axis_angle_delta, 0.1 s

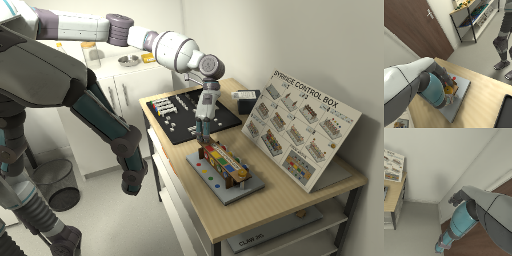R 591 -364 534, 0 0 -100, 100 0 0, 119, tips 21 -14 152, 30 130 154, 6 130 155. L 641 325 101, -2 2 -100, 0 100 2, 24, tips 21 -35 153, 35 -79 154, 9 -80 154. Base. Camera 769 -581 729, -16 82 -54, 99 14 -7

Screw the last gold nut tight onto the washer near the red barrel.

right position: 0.0 0.0 0.0; rotation: -0.94 0.30 -0.16 0.1
left position: -0.1 0.0 0.2; rotation: -0.03 -0.04 1.00 22.0; gripper: 2.3; thumb: 0.1 -0.1 0.0; index: 0.0 0.0 0.0; middle: 0.0 0.0 0.0
base: 0.0 0.0 0.0
